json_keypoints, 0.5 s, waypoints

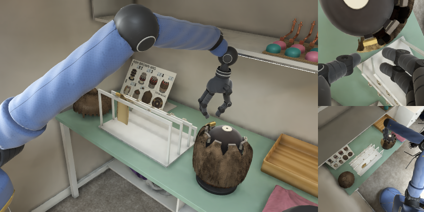R 512 -943 310, 2 8 -100, -33 94 7, 35, tips 0 -29 176, 15 29 178, -15 27 178. Base. Camera -482 -799 850, 88 9 -47, 12 -99 5
{"arm": {"points": [509.9, -953.1, 429.5, 521.0, -969.2, 307.9, 503.1, -917.6, 311.8], "thumb": [0.0, -29.4, 176.2], "index": [15.2, 28.5, 178.3], "middle": [-15.2, 27.3, 177.8]}, "base": [0.0, 0.0, 0.000]}

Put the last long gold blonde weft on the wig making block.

{"arm": {"points": [572.4, -782.2, 439.1, 575.9, -810.3, 318.2, 581.2, -746.6, 320.5], "thumb": [0.0, -34.4, 176.2], "index": [15.2, 32.5, 178.3], "middle": [-15.2, 32.3, 177.8]}}
